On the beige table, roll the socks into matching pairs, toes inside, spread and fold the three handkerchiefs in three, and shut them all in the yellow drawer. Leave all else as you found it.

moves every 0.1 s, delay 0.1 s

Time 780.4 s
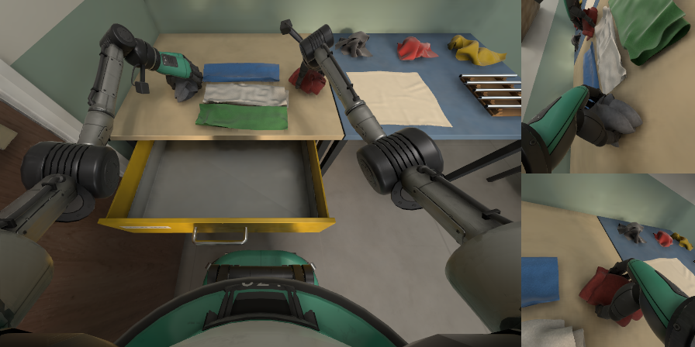C562 R541600400484597520564495577057t515514625i521584626m504587625r488584622l473585609e560564290 L434598391486590542404499471055t515486625i520414625m504417625r487420622l473418609e423565285 E500550

Rt500503499m500495500r500494500l500495500 Lt500503500i501503500m500499500r500498500l500497500
Ri500497500m500495500r500493500l500494500 Lt500505500i500501500m500497500r500495500l500495500
Ri500498500m500496500r500494500l500495500 Lr500494500l500497500
Rl500496500 Ll500497500
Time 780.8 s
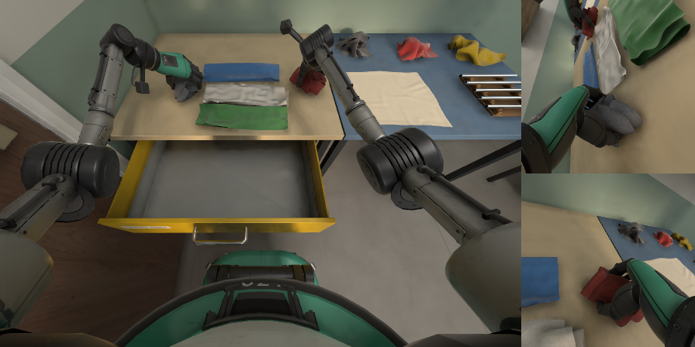C562 R541600400484597520564495577047t515518624i521579626m504581625r488578622l473579609e560564290 L434598391486590542404499471059t515489625i520414625m504416625r487417622l473415609e423565285 E500550

Rm500498500r500497500 Lt500499500i501502501m500501500r500501500l499500500
Rt500499501r500499500l499500500 Lm500501500r500505500l500504500
Rt500497501i500502500m500501500r500503500l500504500 Lt500494499i501504500m500502499r500506500
Rt500495500i500504500m500503500r500507500l500508500 L499503500t500490499i500506500m500502500
Rt500495500r500507500 Lt500489499i500508500m500503500l500501500
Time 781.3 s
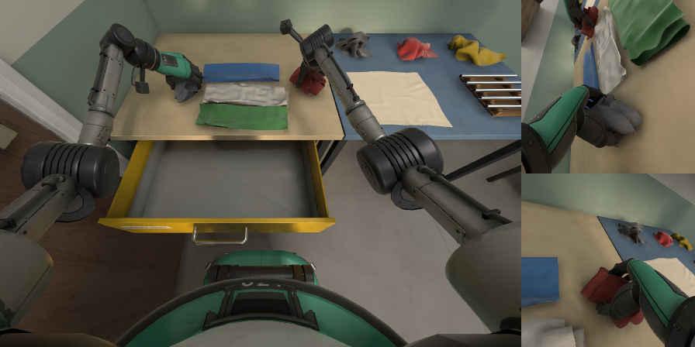C562 R541600400484597520564495577047t515516624i521578625m504579625r487576622l472577609e560565290 L434598391486590542404499471058t515488625i520414626m504417625r487419622l473418609e423565285 E500550

Li500508500m500504500r500503500l500503500
Rt500501500i500499500m500499500r500499500l500500499 Li501507500m500504500r500505500l500504500
Rt500505500r500494500l500494500 Lt500499500i501506500m500504500r500506500l500505500
Rt500510500i500496500m500498500 Lt500501500r500505500l500504500
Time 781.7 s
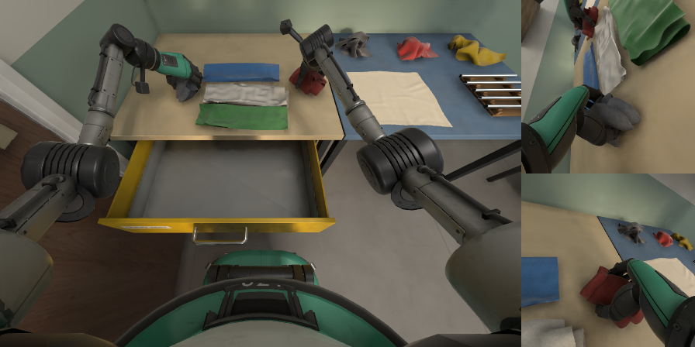C562 R541600400484597520564495577054t515512624i521581625m504582625r487582622l472584609e560565290 L434598391486590542404499471044t515479624i520419626m504421625r487422622l473421609e423565285 E500550

Rt500512499i500494500m500497500 Lm500502500r500504500l500504500
Rt500510498i500494499m500497499r500497499l500497500 Lm500502500
Rt500508498i500494499m500495499r500496499l500496500 Lt500501500m500501500l500501500
Rm500496500r500495500l500495500 Li501501500r500498500l500497500
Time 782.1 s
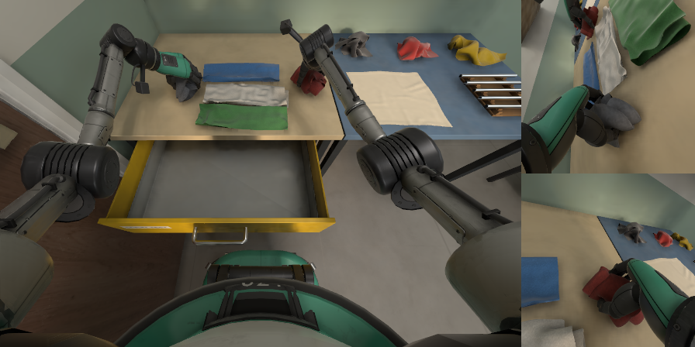C562 R541600400484597520564495577038t516523624i521575625m504579625r487576622l472578609e560565290 L434598391486590542404499471043t515480624i520421626m504424625r487427622l473426609e423565285 E500550

Rt500505500i500496500m500496500 Lr500499500l500498500
Rm500497500r500497500l500497500 Lt500496500i501503500m500501500r500501500l500501500
Rt500501500i500499500r500497500l500498500 Lt500491499i501506499m500502500
Rt499499500i500499500m500498500r500496500l500497500 Lt500489498i501507499m500503499
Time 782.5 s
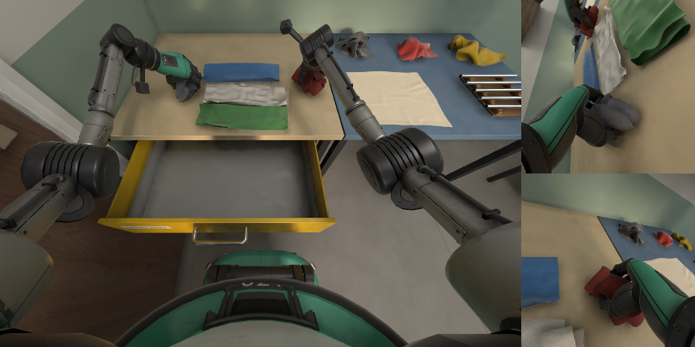C562 R541600400484597520564495577029t516529623i521570625m504574625r487572622l472573609e560565290 L434598391486590542404499471043t515480624i520420626m504424625r487426622l473424609e424565286 E500550

Ri501500500 Lt500491498i500507499m500503499r500502500
Rt499498501 Lt500495500i500505500m500503500r500502500l500502500
Rt500498501i500501501 Lt500500501i500503500r500502500
Rl500499500 Lt500503501r500503499l500503500
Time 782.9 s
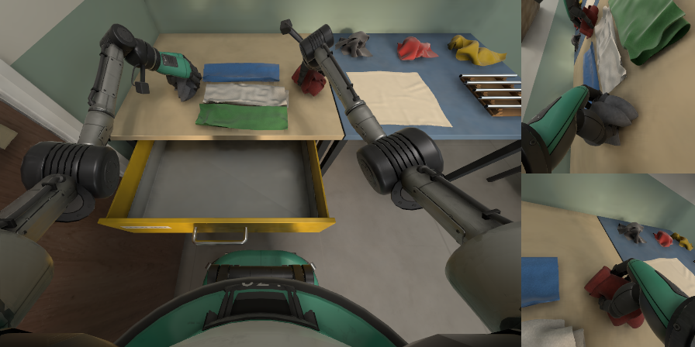C562 R541600400484597520564495577030t515526624i521570625m504572625r487568622l472570609e560564290 L434599391486590542404499471029t516470623i520425625m504428625r487429622l473427609e423565285 E500550

Rr500498500 Lr500503499l500503500
Rl500498500
Lt500501500r500502500
hold
Lt500501500i501501500
Rt500503499i500498499m500499500 Lt500497500i501503500m500501500
Rt500504499m500498500 Lt500492499i501505500m500502500
Rt500508499i500496499m500497500 Lt500491498i500507499m500503499
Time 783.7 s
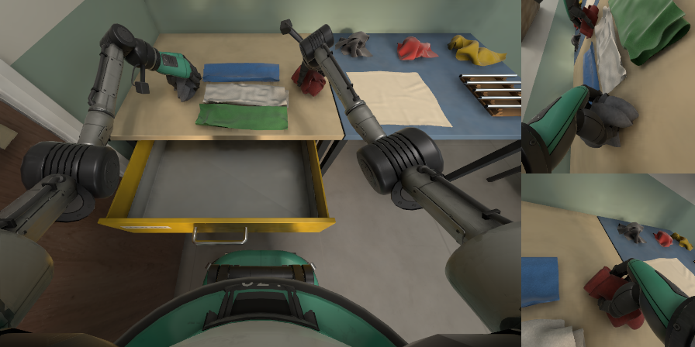C562 R541600400484597520564495577031t516525624i521570625m504572625r487567622l472568609e560565290 L434598391486590542404499471032t516474624i520426625m504429625r487432622l473430609e423565285 E500550

Rt500509498i500496499 Lt500492498l500501500
Rm500498500 Li500506500m500503500r500502500l500502500
Rt500506499i500497500m500497500r500498500l501498500
Lt500497500r500502500
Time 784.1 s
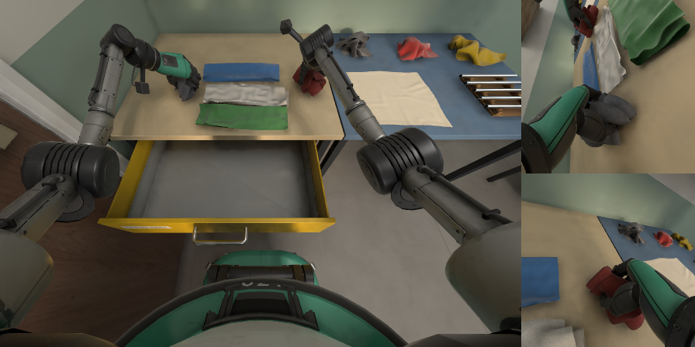C562 R541600400484597520564495577019t516533622i521566624m504569625r487567622l472568609e560565290 L434599391486590542404499471020t516466622i520431625m504432624r487433622l473431609e424565285 E500550

Rt500504500i500497500r500497500 L499502500t500496500i500504499m500502500r500503500l500502500
Rt499504499i500497499m500497499r500497499l500498500 Li500505499m500503500l500503500
Rt499504499i500497499r500496499l500497500 Lt500495499r500503500
Rt499504499i500497500 Lm500503500r500503500l500503500
Rm500498500 Li501504499m500503499
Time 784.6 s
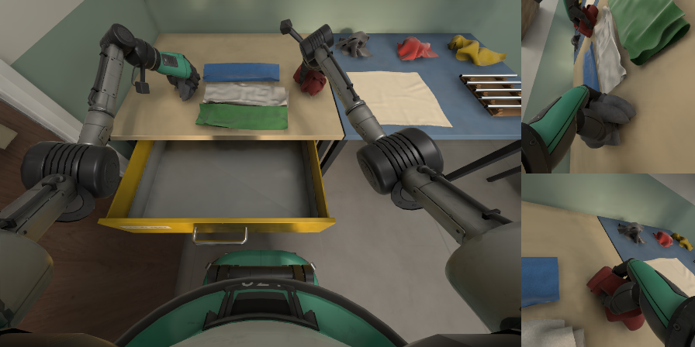C562 R541600400484597520564495577013t516537622i521563624m504566624r487564622l473565609e560564290 L434599391486590542404499471015t516464623i520434625m504435625r487436622l473434609e424565285 E500550

Lt500495499
Rt500504499i500497499m500498500r500498500l500499500 Lr501502500
Rm500498500r500497500l500498500 Li500503500
Rm500498500 Li500504500m500502500l500501500
Rt500504499 Lr500502499
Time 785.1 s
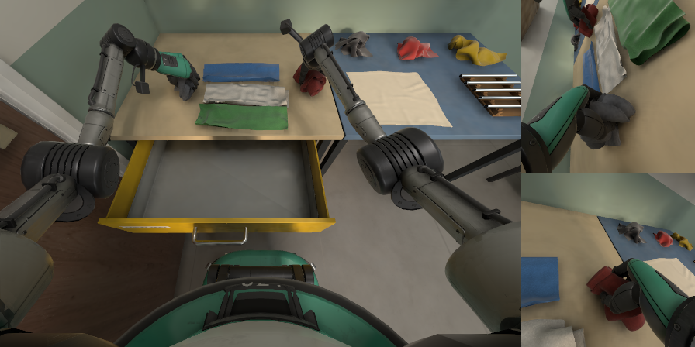C562 R541600400484597520564495577011t516537622i521561624m504565625r487562622l473563609e560564290 L434599391486590542404498471013t516463623i521435624m504436624r488438622l473436609e424565286 E500550

Rt500505499 Lt500495498m500503499l499502500
Ri500497500m500498500 Lt500494498i500504499m500503499r500503499
Rr500498500l500499500 Lr500502500
Rm500497499 Ll500501500
Rt500506498i500496499r500497500l500498500
Rm500497499
R500499499 L499501500
R499495499 L499497499
R499491499 L499492499
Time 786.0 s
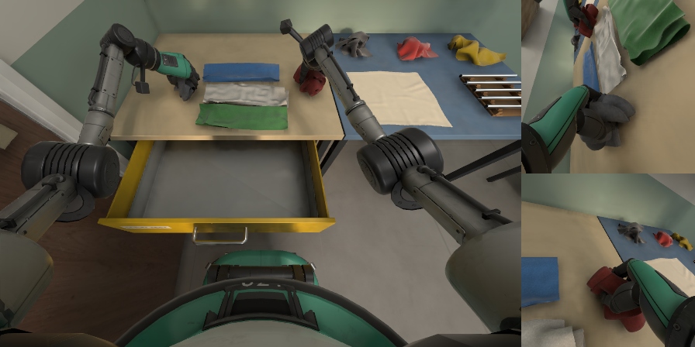C562 R541600400484597520564495577009t516538623i521561625m504563625r487559622l472560610e560565290 L434599391486590541404498471012t516463623i521436625m504437624r487439622l472438609e424565286 E500550

R500487498 L500488498t500496499m500502500
R500486498 L501486498t500499500i500501500m500501500
R500486498 L501486498t500500501
R500486498 L500486499
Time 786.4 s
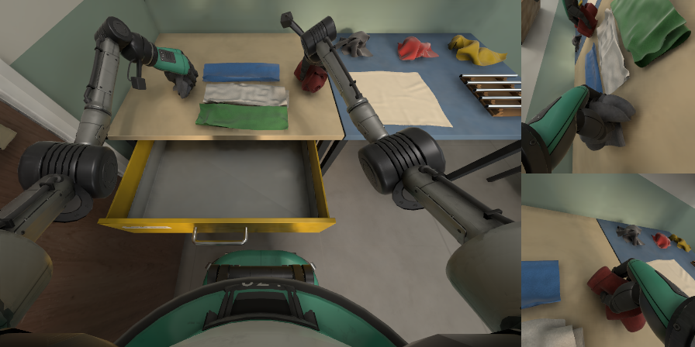C562 R541596400484597520564495577008t517538623i521561625m504563625r487559622l472560610e561564290 L434595390486590541404498471012t516464623i521436625m504437625r487439622l472438609e423565285 E500550

R500486498 L500487499t500498500r500502500l500501500
R500486498 L500487498m500502500
R500486498 L500486498
R500486498 L500486498t499497499r500502499l500501500
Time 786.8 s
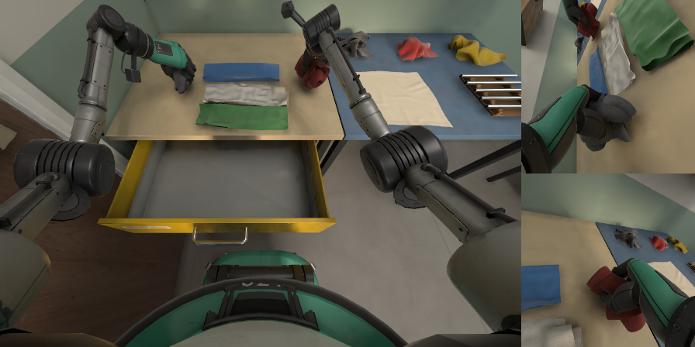C562 R541591399484597520564495577008t517538623i521561625m504563625r487559622l472560610e561563291 L434590390486590541404498471014t516466624i521436625m504438625r487440622l472439609e422564285 E500550

R499487498 L500487498i500502500
R499488498 L500488498
R500492499 L500492499
R500496499 Lt500496499l500501500
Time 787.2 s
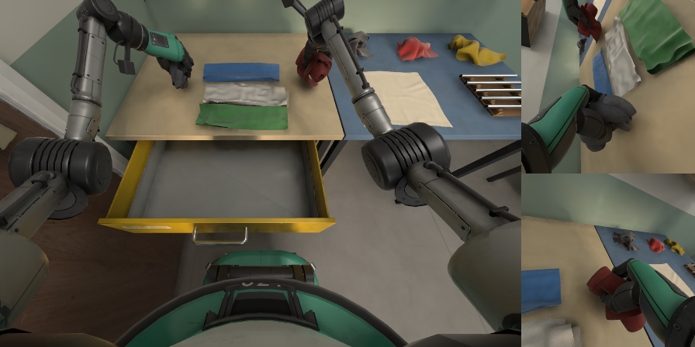C562 R541585398484597520564495577008t517538623i521561625m504563625r487559622l472560610e561562291 L434584389485590541404498471013t516465624i521436625m504438625r487441622l472440609e421563286 E500550

hold
hold
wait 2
L500498500
hold
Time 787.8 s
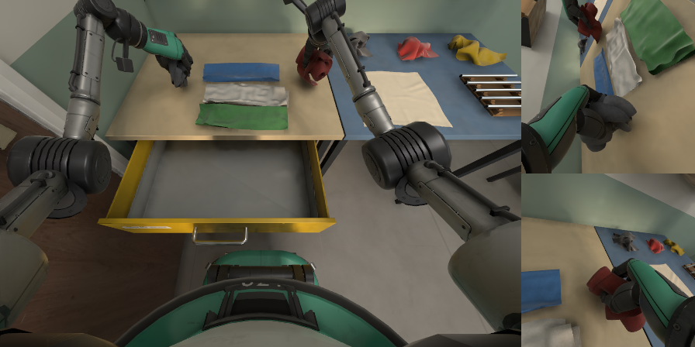C562 R541584398484597520564495577008t517538623i521561625m504563625r487559622l472560610e561562291 L434584389486590541404498471013t516465624i521437625m504438625r487441622l472440610e421562286 E500550

hold
hold
hold
R499498487500497500500e514509494 L500499488500495499500
R498497473500495500500e526515488 L500498476499491499500
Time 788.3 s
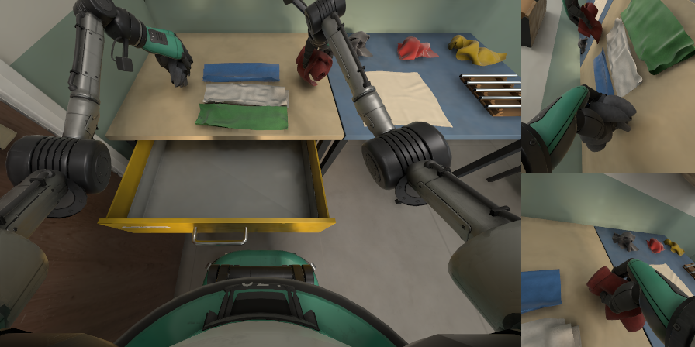C562 R541585398484597520564495577008t517538623i521561625m504563625r487559622l472560610e561562291 L434583389486590541404498471013t516465624i521437625m504438625r487441622l472440610e421562286 E500550

R497497465500494500500e528519484 L500498469499488499500
R495496465500494500500e522517483 L500496470499488499500t500495498i500503499m500502499
R495498466500493500500 L500499470499488498500t500493498
R495498467499493500500 L498499471499489498500t500493498i500504499m500503499
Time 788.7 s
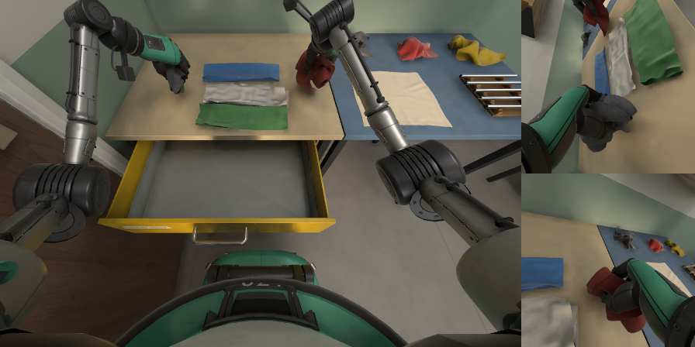C562 R539583387482596520559494581008t517538623i521561625m504563625r487559622l472560610e571569286 L434583379481591538410499457012t516465624i521437625m504438625r487441622l472440610e417572277 E500550

R495499467499493501500 L499499471498489498500t500492498
R494499466499494501500 L499498471498489499500t500491497i500504499
R494499466500494500500 L499499471498488499500
R494499467499493500500 L498499471498488499500r500502500
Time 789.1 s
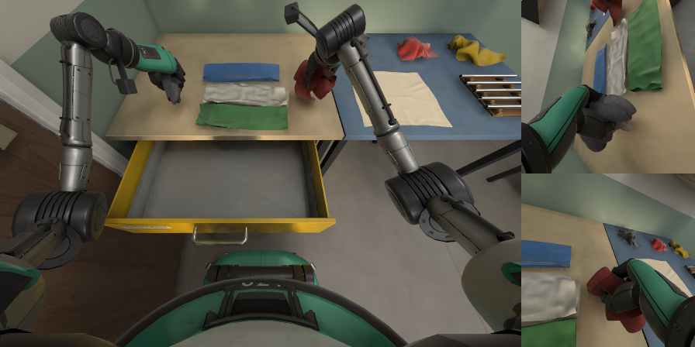C562 R537583373480596518551494586008t517538623i521561625m504563625r487559622l472560610e577576278 L434583366477592533417500444010t516464624i521438625m504439625r487441622l472440610e414579268 E500550

R493499468499493500500 L498499471498488499500e499513480
R493499468499494500500 L498499472498488499500
R492501467499494500500 L499501472497488498500
R492502467498493499500 L498503472497488498500
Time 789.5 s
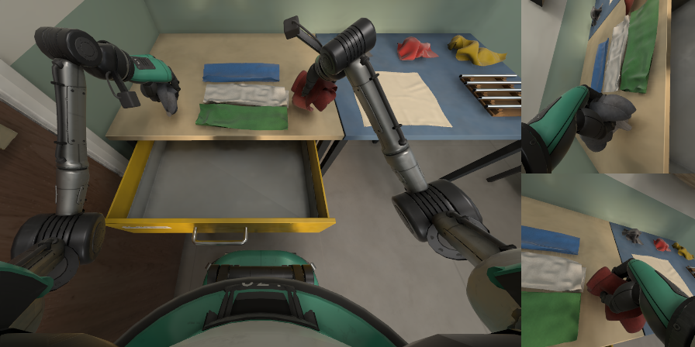C562 R535583360479596516543494590008t517538623i521561625m504562625r487559622l472560610e582580272 L433582355474593528428500431010t515463623i521438625m504439625r487441622l472440610e413584259 E500550

R491505468498493499500e510506487 L498506471496488498500
R490507468498493499500e510505486 L497508471496488498500
R489510468497493499500 L497511472496488497500
R488511468497494499500 L497512472496487497500
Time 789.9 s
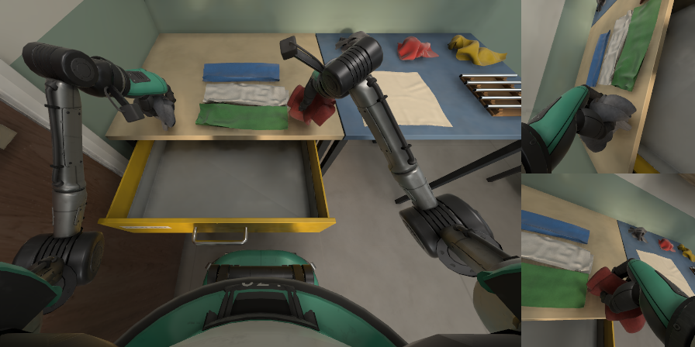C562 R531585347479597512535496594008t517538622i521561625m504562625r487559622l472560610e586583266 L432585343473594519441499419010t515463623i521438625m504439625r487441622l472440610e413588251 E500550

R488513469497494499500 L498515472496487498500t501493498
R489514470498493499500 L497515473496488498500t501495499i500503500
R491515472498493499500 L497516474496488498500t501496499i500502500m500502500
R493516473498494500500 L497517475496488498500t500497500i500501500m500501500
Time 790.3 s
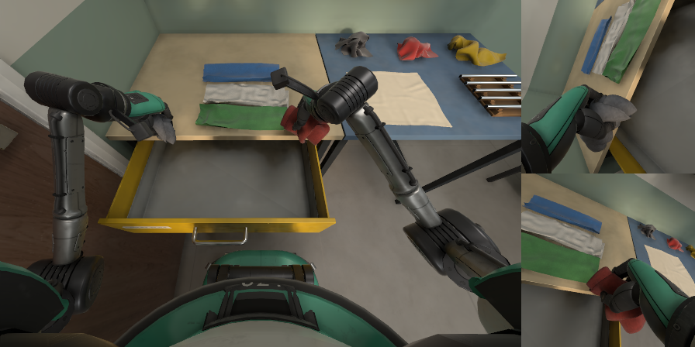C562 R526590334480598507526498597008t517539622i521561625m504562625r487559622l472560610e588586259 L431591331474596510456498410010t515464624i521438625m504439625r487442622l472440610e414592240 E500550

R494516475497496500500 L497517476496490498500l500501500
R494518477497497499500 L497518476497493498500t500496499m500502499
R495520478497498499500 L497520477498495498500t500495498i499503499r500502499l500502500
R495523479497499499500 L497522477498495498500e509504468
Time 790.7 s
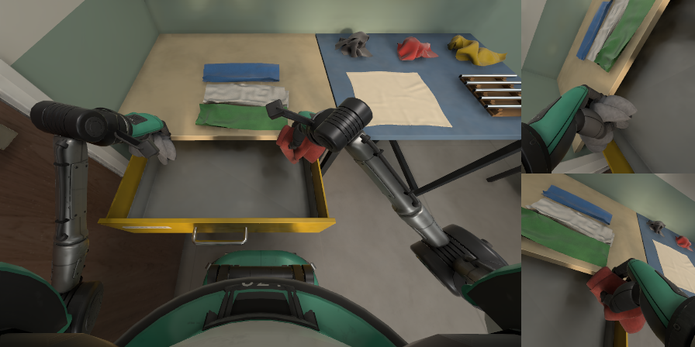C562 R524597324480598503520501598008t517539622i521560625m504562625r487559622l472560610e590588252 L430598321477597502468495405012t515465624i521437625m504439625r487442622l472441610e416594229 E500550

R496526480497499499500 L498524478498495498500e511503468
R496528481497499499500e503505479 L498526479498495499500m500502500
R497529482497498500500e503504478 L497528480497495499500
R498528484497499500500e504502481 L497526481498495498500
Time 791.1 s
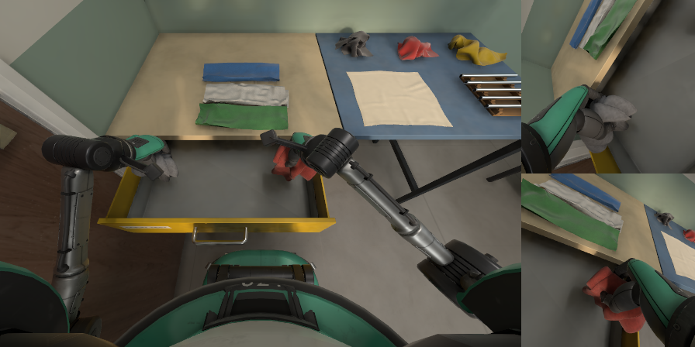C562 R522607315481598499518505598008t517539622i521560625m504562625r487559622l472560610e592590245 L430608312479598498475493403011t515465624i521438625m504440625r487442622l472442610e420595215 E500550

R499519490 L498517488499496499500
L500506496
R500501500
L500500500
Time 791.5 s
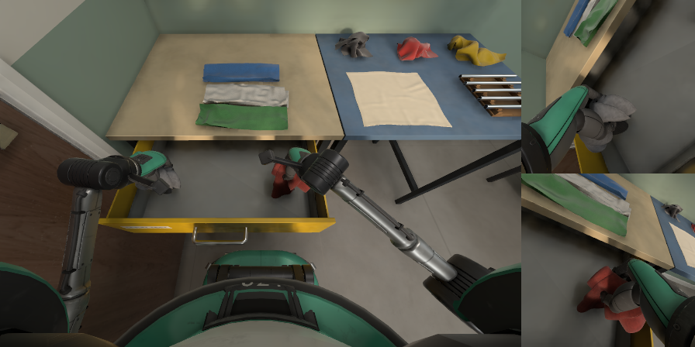C562 R521615311481598496517507598008t517539622i521560625m504562625r487559622l472560610e593590240 L429615307481598496480492402011t515465624i521438625m504440625r487442622l472442610e422594208 E500550

hold
hold
hold
hold
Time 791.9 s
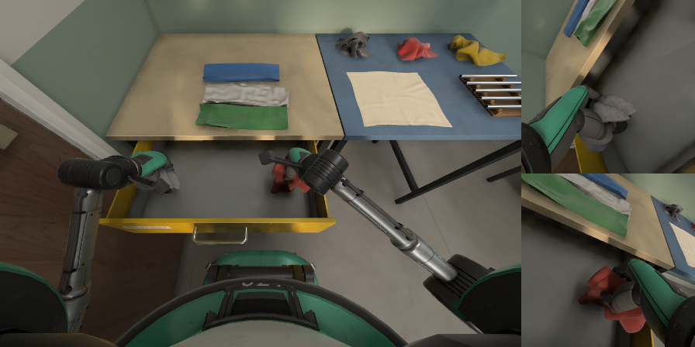C562 R521615311482598496517507598008t517539622i521560625m504562625r487559622l472560610e593590240 L429615307481598496480492402011t515465624i521438625m504440625r487442622l472442610e422594208 E500550

hold
hold
hold
hold
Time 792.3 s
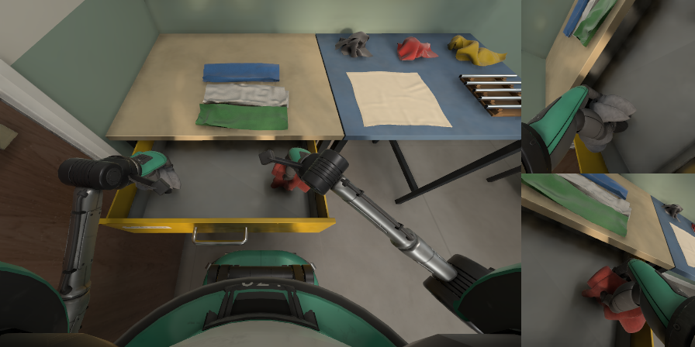C562 R521615311482598496517507598008t517539622i521560625m504562625r487559622l472560610e593590240 L429615307481598496480492402011t515465624i521438625m504440625r487442622l472442610e422594208 E500550

hold
hold
hold
hold
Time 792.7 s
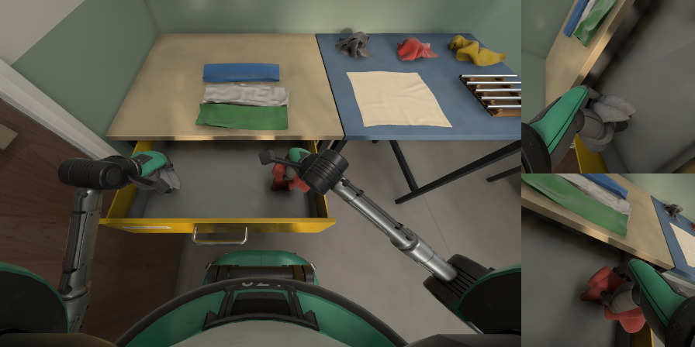C562 R521615311482598496518507598008t517539622i521560625m504562625r487559622l472560610e593590240 L429615307481598496480492402011t515465624i521438625m504440625r487442622l472442610e422594208 E500550

hold
hold
hold
hold
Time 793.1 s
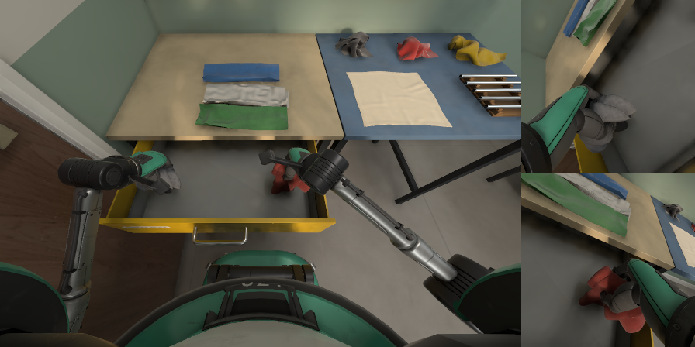C562 R521615311482598496517507598008t517539622i521560625m504562625r487559622l472560610e593590240 L429615307481598496480492402011t515465624i521438625m504440625r487442622l472442610e422594208 E500550

hold
hold
hold
hold
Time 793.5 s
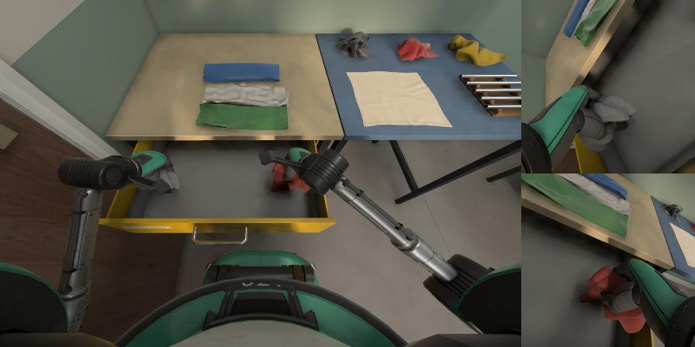C562 R521615311482598496517507598008t517539622i521560625m504562625r487559622l472560610e593590240 L429615307481598496480492402011t515465624i521438625m504440625r487442622l472442610e422594208 E500550

hold
hold
hold
R499500504 L500502494
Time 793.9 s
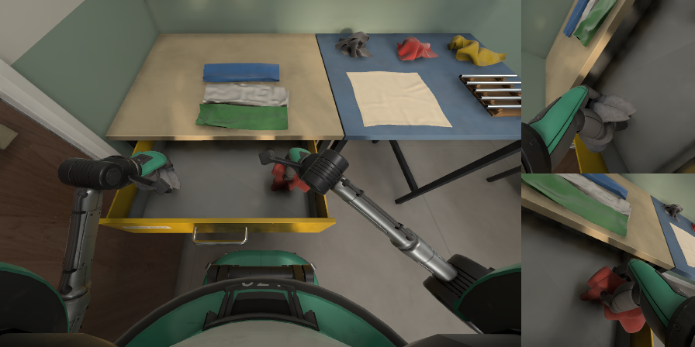C562 R521615311482598496517507598008t517539622i521560625m504562625r487559622l472560610e593590240 L429615307481598496480492402011t515465624i521438625m504440625r487442622l472442610e422594208 E500550

R497500508 L501504488499500500500
R496501508 L501506485
R497503506499499500500 L501506486
R498504505 L501507488
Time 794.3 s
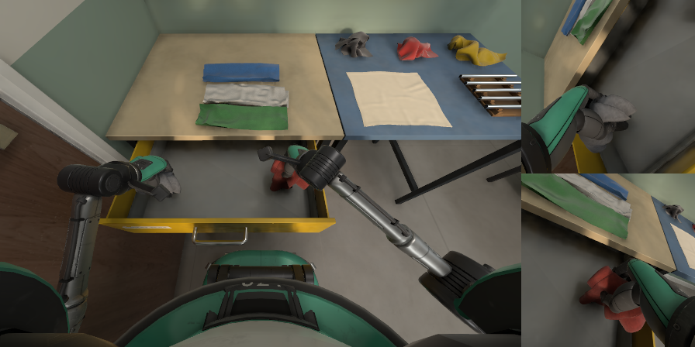C562 R521616313482598496518507598008t517539622i521560625m504562625r487559622l472560610e591591241 L429617303481598495480491403011t515465624i521438625m504440625r487442622l472442610e423593203 E500550

R498504504 L501507490499500500500
R498505502 L500507493
R499506501 L500507496499500500500
R499507499499500500500 L500508498
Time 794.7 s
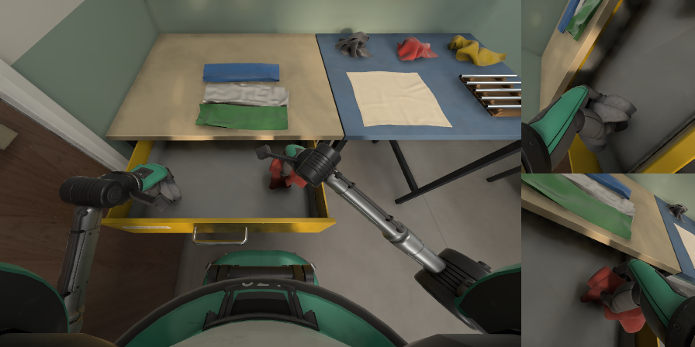C562 R520618315482598495517508598008t517539622i521560625m504562625r487559622l472560610e590591242 L429619299481598494479490403011t515465624i521438625m504440625r487442622l472442610e424591198 E500550

R499509496 L501509500
R499511493 L500509501
R500513491499500500500 L500509501
R500513490 L500509501
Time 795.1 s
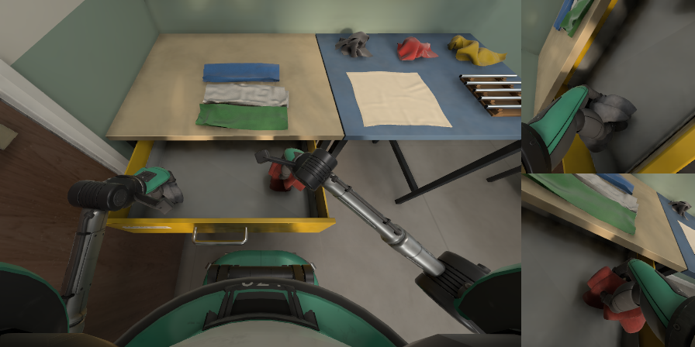C562 R519621313482598494517509598008t517539622i521560625m504562625r487559622l472560610e590592240 L430623299481598494479490403011t515465624i521438625m504440625r487442622l472442610e424591197 E500550

R500512490 L500508501
R500511490499500501500 L500507501
R500510491 L500507502
R499509490 L501507503
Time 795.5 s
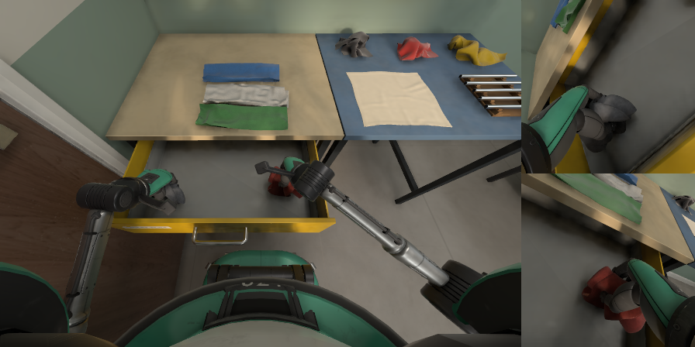C562 R519626310481598493517510598008t517539622i521560625m504562625r487559622l472560610e591592237 L429627300481598493480490403011t515465624i521438625m504440625r487442622l472442610e425591197 E500550

R499509490 L501506504
R499508490499500500500 L500506504
R500508490 L500505504
R500507490 L500505504
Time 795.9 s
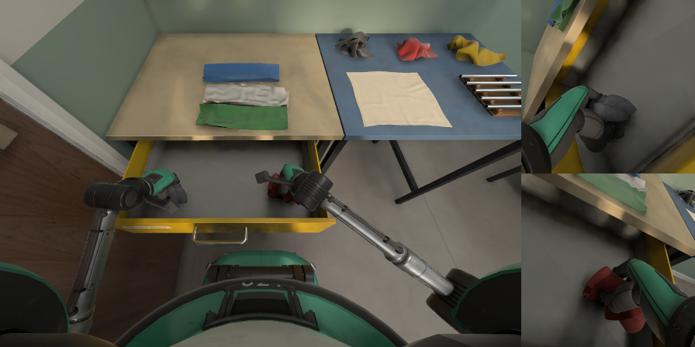C562 R519630306481598492517511598008t517539622i521560625m504562625r487559622l472560610e592592233 L430629301481598493480490403011t515465624i521438625m504440625r487442622l472442610e425592198 E500550

R500507489 L501505505
R499506489499500500500 L501505506
R499506489 L501504506
R499504493
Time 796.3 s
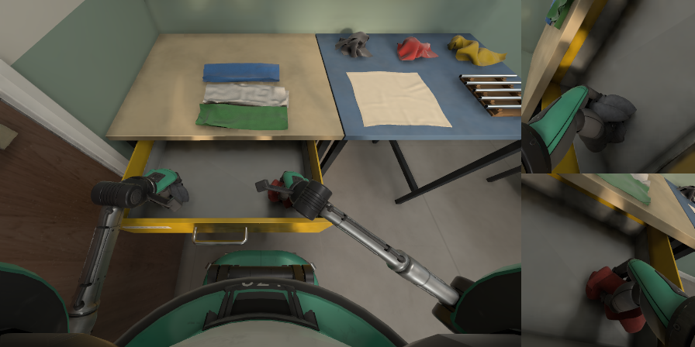C562 R519633301481598492517512598008t517539622i521560625m504562625r487559622l472560610e593591230 L430632303481598494480490403011t515465624i521438625m504440625r487442622l472442610e425593200 E500550

hold
L500500500
hold
hold
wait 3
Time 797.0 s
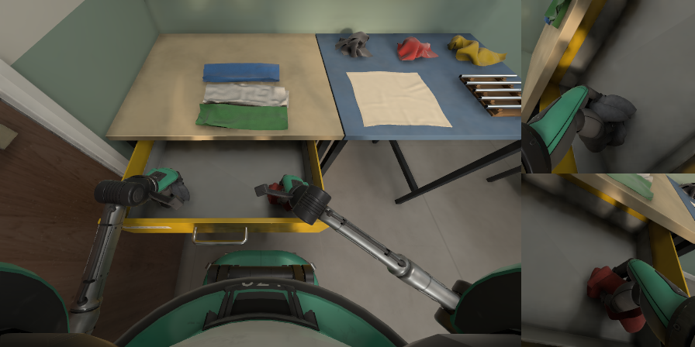C562 R519634299481598491517512598008t517539622i521560625m504562625r487559622l472560610e593591229 L430632304481598494480490403011t515465624i521438625m504440625r487442622l472442610e425593201 E500550

hold
L500500500
R500500500t499502500i500498500m500499500r500501500l500501500 L500501500t501497500i500501500m500500499r501500500l500498500
Rt498493501i500505500m500504500r500507500l500508500 L500502500t500505500i500496500m500495500r500493500l500493500
R500500501t498491502i500504501m500502501l500507500 Lt500504500i500498500m500497500r500494500
Rt498486501i500510500m500508500r501509499l501508500 Lt500510500i500493500m500492500r500490500l500490500
Rt498485500i500509500m500508500r501509499l500509500 Lt500512500i500492500m500491500r500490500l500488500
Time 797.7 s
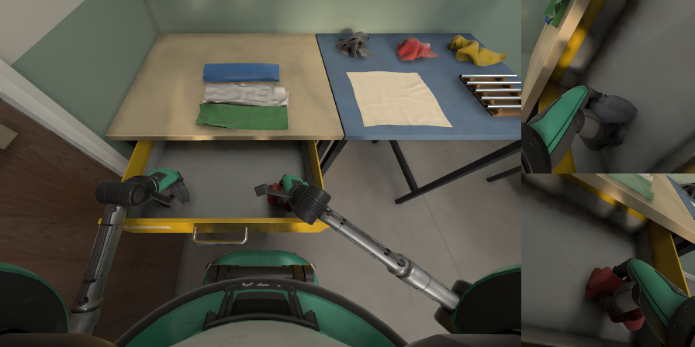C562 R519634300481598491517512598019t516531624i521564625m504565625r487565622l472567610e593591229 L430633304481598494480490403019t515470624i521435625m504436625r487436622l472436610e425593201 E500550

Rt499489500i500507500 Lt500512500l500491500
Rt500496500m500503500r500504500 Lt500505500
Rt501501500 Lt500500501
Rt501499500i500503500m500502500r500503500l500503500 Lt500501500i500497500m500497500r500497500l500497500
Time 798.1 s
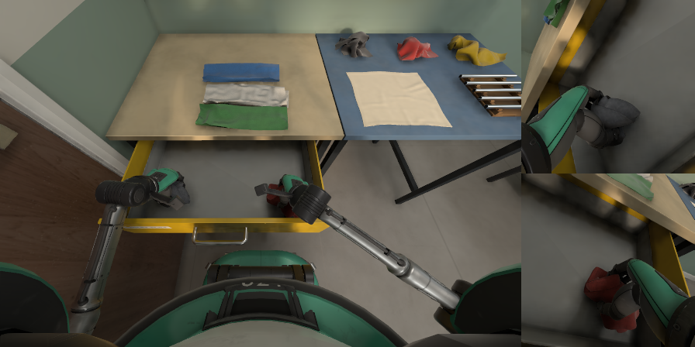C562 R519634300481598491517512598038t515520624i521573625m504573625r488573621l472575610e593591229 L430633304481598494480490403038t515481624i521427625m504428625r487427622l472426610e425593201 E500550

Rt500499500 Lt500501500
Ri500502500m500502500
hold
Rt500497500i500502500m500503500r500502500l500503500 Lt500502500i500498500m500497500r500497500l500497500
hold
Ri500502500r500502500 Lt500502500i500498500
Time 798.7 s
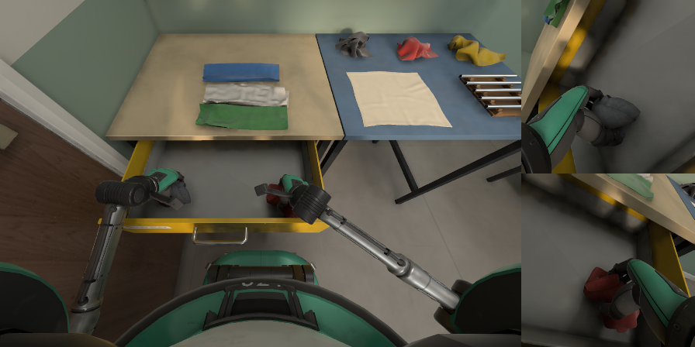C562 R519634300481598491517512598042t515518624i521575625m504576625r488576621l472578610e593591229 L430633304481598494480490403043t515482625i521424625m504424625r487424622l472422610e425593201 E500550

hold
Rt500498500i500503500m500502500r500503500l500502500 Lt500502500i500498500m500498500r500498500l500498500
Rt500497500i500503500m500503500l500503500 Lt500503500i500497500r500497500l500497499
Lm500498500
hold
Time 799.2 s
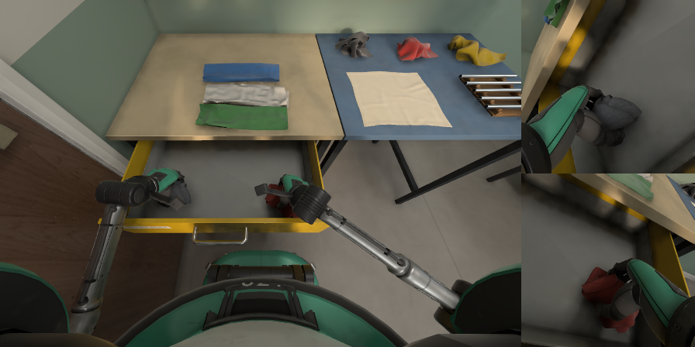C562 R519634300481598491517512598049t515515624i521579625m504579625r488580621l472582610e593591229 L430633304481598494480490403049t515485625i521421625m504421625r487420622l473418610e425593201 E500550

Rt500498500i500502500m500502500r500502500l500502500 Lt500502500i500498500m500498500r500498500l500498500
Rt500497500i500503500m500503500r500503500l500502500 L500499500t500503500i500497500m500497500r500497500
R500499500m500502500 Ll500498500
hold
Rt500498500i500502500m500502500r500502500l500502500 Lt500502500i500498500m500498500r500498500l500497500
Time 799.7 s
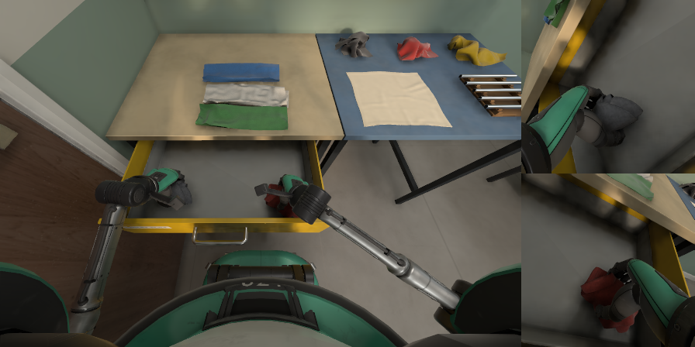C562 R519634300481598491517512598057t515511624i521583625m504583625r488583621l472585610e593591229 L430633304481598494480490403057t515489625i521417625m504417625r487417622l473415609e425593201 E500550

Rt500497500i500503500m500503500r500503500l500503500 Lt500503500i500497500m500497500r500497500l501500501
R500499501 L500499499l501500501
Ll500499500
Rt500498500i500502500m500502500r500502500l501501499 Lt500503500i500498500m500498500r500498500l499496499
Rt500497500i500503500m500503500r500503500l500502499 Li500497500m500497500r500498500l500498500
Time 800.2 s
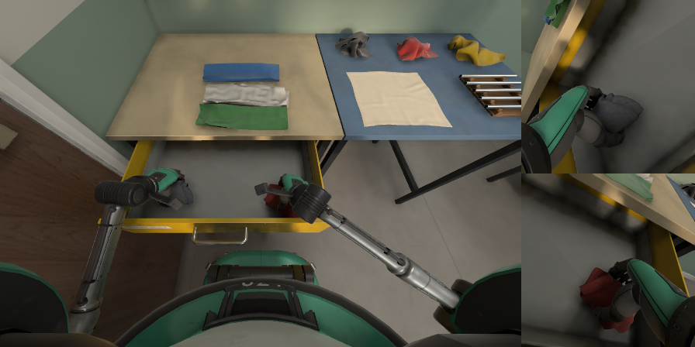C562 R519634300481598491517512598062t515508624i521585625m504585625r488586621l472588610e593591229 L430633304481598494480490403062t515492625i521414625m504414625r487414622l473414610e425593201 E500550

L500499500i500498500
Ll500499500
Rt500498500i500502500m500502500r500502500l499505498 Lt500503500i500498500m500498500r500497500l499497499
R500499500t500497500i500503500m500503500r500503500l499506498 Li500497500m500497500l499496499
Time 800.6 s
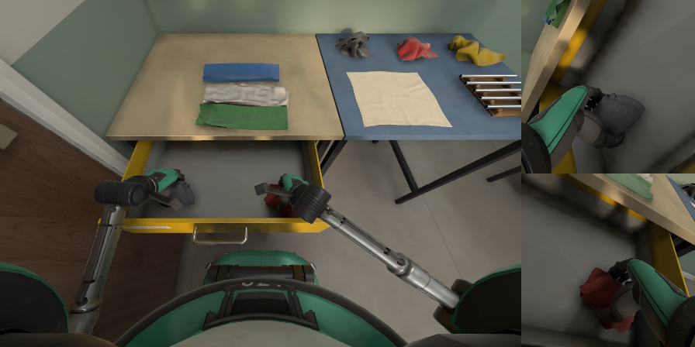C562 R519634300481598491517512598067t515506624i521588625m504588625r488588621l473587610e593591229 L430632304481598494480490403067t515494625i521412625m504412625r487412622l473411609e425593201 E500550

Rm500502500 L500499500m500498500
hold
R500499500t500498500i500502500m500502500r500502500l500505498 Lt500503500i500497500m500497500r501497500l500498499
Rt500497500i500502500m500503500r500503500l500505498 L500499500l500498499
